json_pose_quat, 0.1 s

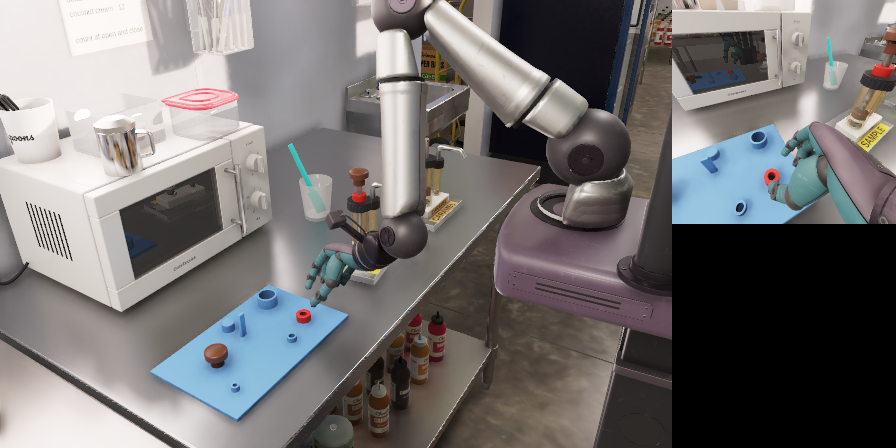R 468 155 67, 44 40 -81, 67 -74 0, 25, tips 15 19 124, 15 75 125, 6 44 74, -10 40 66, -21 39 60. Base. Camera -24 889 660, 45 -76 -46, -87 -50 -3
{"arm": {"position": [0.468, 0.155, 0.067], "rotation": [0.112, -0.887, -0.341, -0.290], "gripper": 0.025, "thumb": [0.015, 0.019, 0.124], "index": [0.015, 0.075, 0.125], "middle": [0.006, 0.044, 0.074], "ring": [-0.010, 0.040, 0.066], "little": [-0.021, 0.039, 0.060]}, "base": [0.000, 0.000, 0.000]}

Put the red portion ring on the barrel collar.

{"arm": {"position": [0.476, 0.163, 0.043], "middle": [0.006, 0.044, 0.075], "ring": [-0.010, 0.040, 0.067]}}
